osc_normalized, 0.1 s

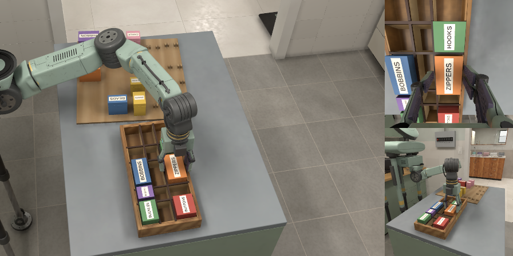R 702 -308 954, 0 0 -100, 100 0 0, 65. Base. Camera 462 -1129 2136, 21 61 -76, 97 -23 8

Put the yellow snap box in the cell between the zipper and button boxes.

[-0.008, 0.036, 0.073, 0.000, 0.000, 0.046, -0.14, 0.000, 0.000, 0.000]
